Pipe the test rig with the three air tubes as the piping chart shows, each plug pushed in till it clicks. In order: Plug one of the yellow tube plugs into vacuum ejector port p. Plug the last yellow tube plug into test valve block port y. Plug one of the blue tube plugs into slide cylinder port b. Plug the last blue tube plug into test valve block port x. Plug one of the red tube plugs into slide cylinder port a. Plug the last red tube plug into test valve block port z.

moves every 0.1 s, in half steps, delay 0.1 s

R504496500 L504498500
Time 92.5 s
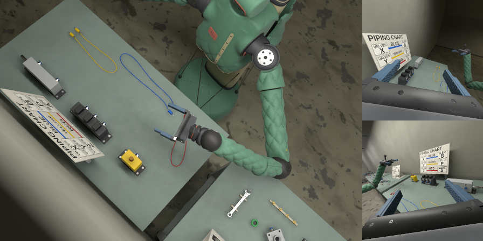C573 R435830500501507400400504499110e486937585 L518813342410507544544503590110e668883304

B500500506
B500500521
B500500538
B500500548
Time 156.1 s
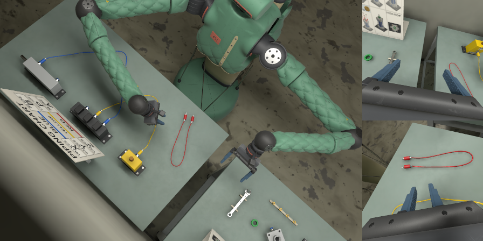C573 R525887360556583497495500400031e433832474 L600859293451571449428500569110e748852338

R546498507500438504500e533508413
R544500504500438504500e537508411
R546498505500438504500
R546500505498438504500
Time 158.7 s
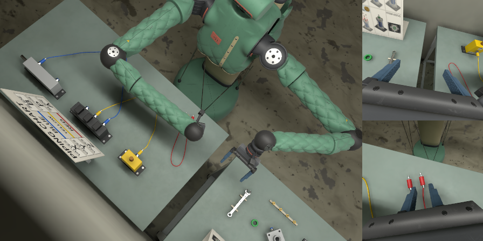C573 R562899362510588547598500478031e463838421 L600859294451571449428499569110e747852337

hold
R501506508
R502516516
R504526522e500518498
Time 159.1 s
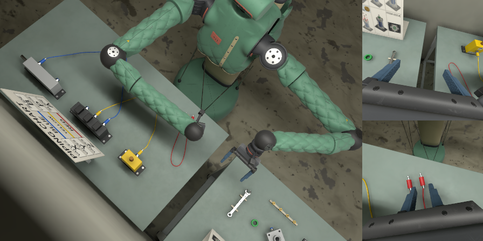C573 R562900363510587547598500478031e463839421 L600859294451571449428499569110e747852338

R504528524e500516500 Le492508495
R504526521e500514500
R502520516 Le491514493
R503508510
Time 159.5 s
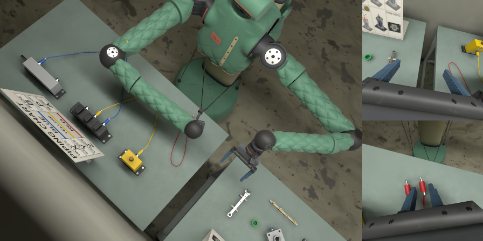C573 R563906367510588547598500478031e461841422 L600859294451571449428500569110e747853337

hold
R501504506
hold
hold
hold
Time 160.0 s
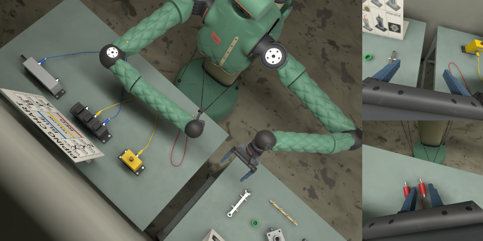C573 R563907368510588547598500478031e461842423 L600859294451571449428499569110e747852338

R500496502500500500469
hold
hold
hold
hold
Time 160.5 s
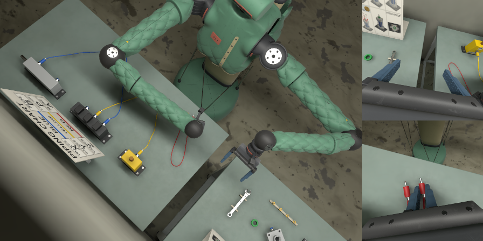C573 R563907368510587547598500478014e461842422 L600859294451571449428499569110e747852338

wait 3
R491476507
R481452510
R460430516500508500500
R441424526500516500500
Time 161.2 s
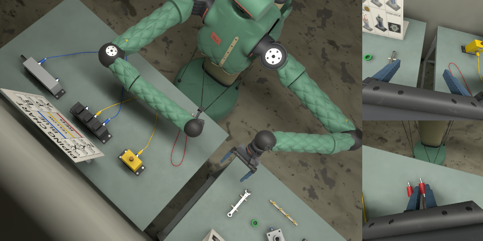C573 R561903369510588547598500478014e460839424 L600859294451571449428499569110e747852338

R422438536500530500500
R412456539500540500500e432484600
R412478539500550498500e433494608
R420490534500554500500e441500605
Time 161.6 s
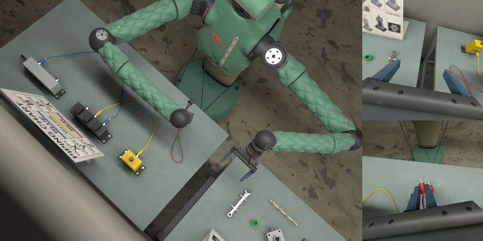C573 R546890375520588544591500459014e448834442 L600859294451571449428499570110e747852338

R424496533502558500500e447506605
R429496529502558500500e453508604
R431498527500558500500e459506604
R429498527500560500500e465504605
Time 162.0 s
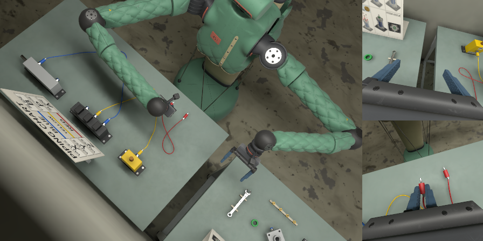C573 R529889382537587531564500423014e434833470 L600859294451571449428499569110e748851338

R427496529500560500500e469506609
R429496529500560500500e475506606
R427498527498560500500e481506605
R427498527498560500500e485504607
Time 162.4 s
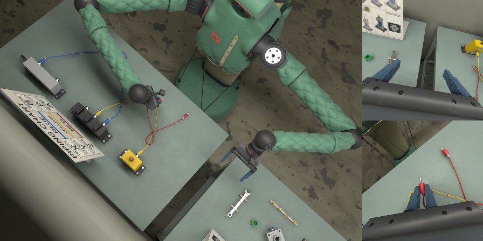C573 R514889387547587513525500403014e428834495 L600858294451571449428499569110e748851338

R425496527500558500500e490504603
R423496526500560500500e496504598 L500496502
R425498527500558500500e498506596
R423498526500560500500e503504593
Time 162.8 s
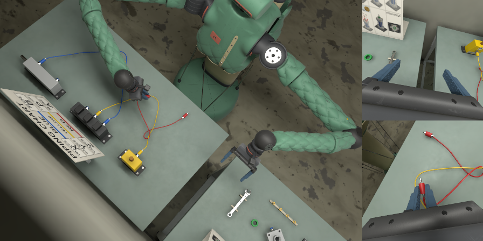C573 R500889391549587494489500401014e427834512 L600858294451571449428500569110e748851338

R423496526500560500500
R423498528500558502500
R421498528500560502500
R419496528500560500500
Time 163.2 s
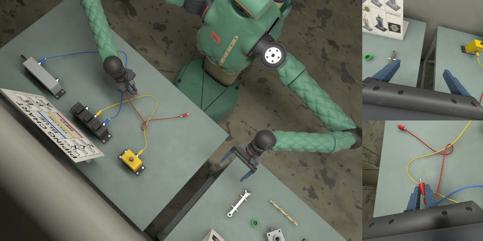C573 R482889397540587472443500418014e429835537 L600858294451571449428499569110e748851338

R421496528500558500500e513504568
R421498530500558500500e515498566
R419498530500560502500
R419498530500560502500
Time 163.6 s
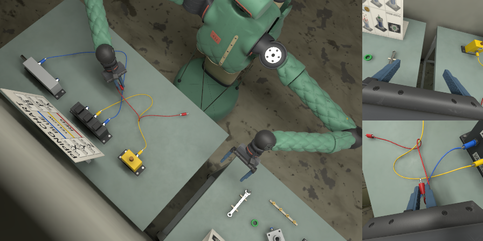C573 R467889402528587460417500444014e431835549 L600858294451571449428500569110e748851338

R419496530500558500500
R418498532500560500500
R418496532500560502500
R420496532500558502500
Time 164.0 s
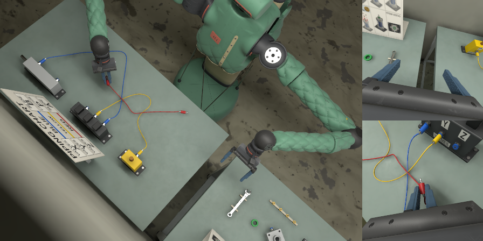C573 R450889408508587452401501484014e435837560 L600858294451571449428500569110e748852338

R418496534500560500500e508500519
R418498534500560500500e506496517
R414496536500558502500
R407498541500558502500
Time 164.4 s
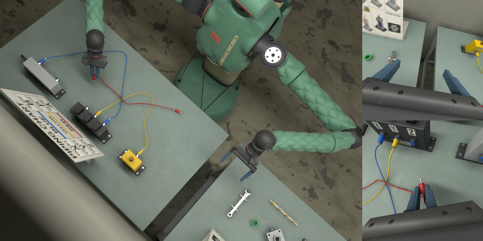C573 R433889414488587453403501526014e437838567 L599858294451571449428500569110e748851338

R399498544500552502500
R393502541500544500500
R397514528500532500500
R407528509502520500500e488496475
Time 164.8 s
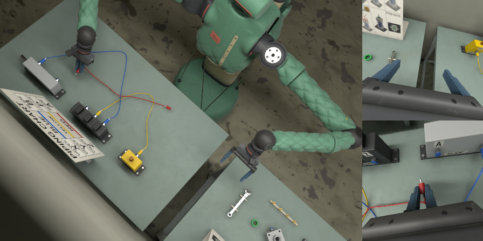C573 R412889423471587460420501560014e439840570 L599858294451571449428500569110e748852338

R435532485502510502500e482490458
R456526473
R478516478
R489504485
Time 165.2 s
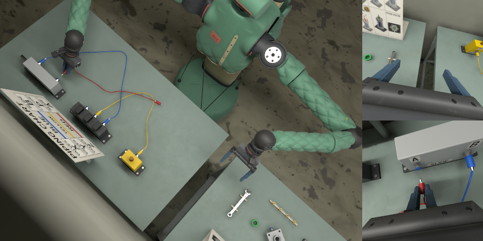C573 R397896421467587464426500568014e436839565 L599859294451571449428500569110e748851338

hold
hold
R502496500
hold
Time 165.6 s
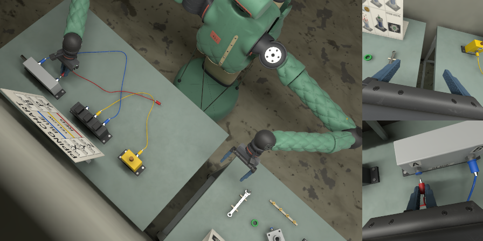C573 R395897419467587464426500567014e436839563 L599858294451571449428500569110e748851338

hold
hold
hold
R504496500
hold
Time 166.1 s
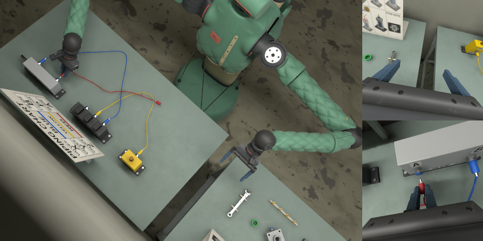C573 R395897419467587464426500567014e436839563 L599858294451571449428500569110e748851338

hold
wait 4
R500498500
R496498498
R494498495500502500500
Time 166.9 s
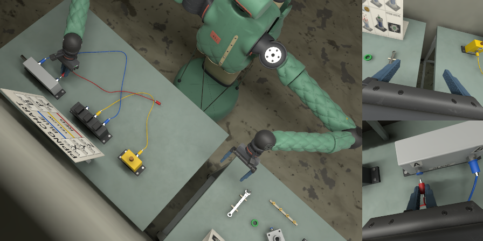C573 R395897418467587464426500567014e435839562 L599858294451571449428500569110e748851338

R493496493
R493496491
R493496491
R495496493
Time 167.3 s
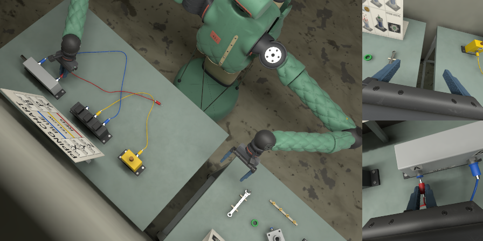C573 R393897417467587464427500568014e435839561 L599858294451571449428500569110e748851338

R493498493
R493496491
R491496491
R491496491
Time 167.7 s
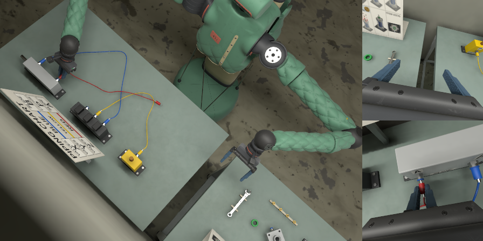C573 R392897415467588465427500568014e434838559 L599858294451571449428500569110e748851338

R489498489
R489498489
R491498489
R491498491
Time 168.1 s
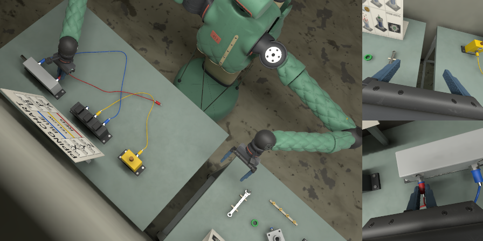C573 R391896414467588465427500568014e433838557 L600858294451571449428500569110e748851338

R500498502498500500500
R500498502498500502500
hold
hold
